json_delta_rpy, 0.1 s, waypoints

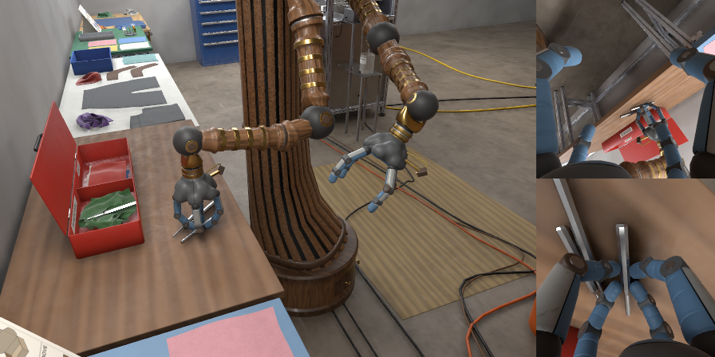R -10 -748 867, 0 0 -100, 56 -83 0, 26, tips 0 -24 176, 20 0 175, 0 21 175, -20 0 175. L 407 -547 990, -44 -39 -81, 69 -72 -2, 160, tips 0 89 179, 90 0 179, 0 -90 179, -90 0 179. Base. Camera 643 -1505 1599, -41 76 -51, 89 46 -3

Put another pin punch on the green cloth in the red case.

{"right": {"position": {"x": 0.0, "y": -0.1, "z": -3.9}, "grip": 0.05, "thumb": {"thumb_x": 0.0, "thumb_y": 3.6, "thumb_z": -1.0}, "index": {"index_x": -4.3, "index_y": -0.6, "index_z": -0.8}, "middle": {"middle_x": -1.3, "middle_y": -5.9, "middle_z": -1.7}, "ring": {"ring_x": 5.1, "ring_y": 1.0, "ring_z": -1.9}}, "left": {"position": {"x": 0.2, "y": 0.1, "z": 0.1}, "rotation": {"roll": 0.5, "pitch": -0.1, "yaw": -0.2}, "grip": 0.81, "thumb": {"thumb_x": 0.0, "thumb_y": 0.7, "thumb_z": 0.5}, "index": {"index_x": 0.6, "index_y": 0.0, "index_z": -0.6}, "middle": {"middle_x": 0.0, "middle_y": 0.5, "middle_z": -0.3}, "ring": {"ring_x": -0.1, "ring_y": 0.0, "ring_z": -0.6}}, "base": {"forward": -0.4, "left": 0.4, "turn_left": 0.0}}
